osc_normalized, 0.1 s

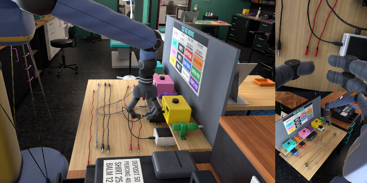R 637 -670 959, -1 0 -100, 99 -12 -1, 21, tips 0 -23 159, 15 21 160, -15 21 160. Base. Camera 304 -1469 1501, 32 85 -43, 94 -33 5

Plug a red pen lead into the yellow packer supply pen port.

[-0.034, -0.029, -0.106, -0.005, 0.003, -0.059, 0.72, 0.000, 0.000, 0.000, 0.000, 0.000, 0.000, 0.000, 0.000, 0.000, 0.000, 0.000, 0.000]
